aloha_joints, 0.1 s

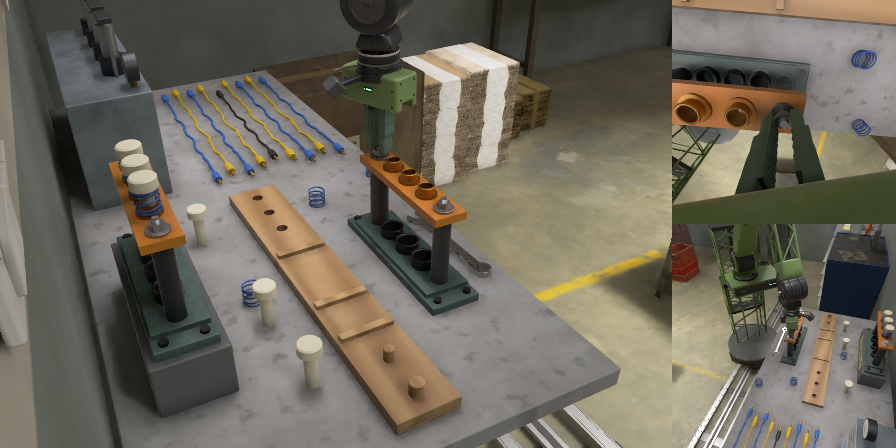R joints 1 34 117 0 29 113, 750 -17 152, -1 0 -100, 91 -41 0, 16. Torso joints 688. Base. Camera 467 866 600, 32 -78 -53, -93 -36 -4
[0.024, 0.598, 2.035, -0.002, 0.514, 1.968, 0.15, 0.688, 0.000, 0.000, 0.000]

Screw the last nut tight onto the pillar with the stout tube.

[0.022, 0.596, 2.038, -0.008, 0.505, 2.324, 0.00, 0.688, 0.000, 0.000, 0.000]
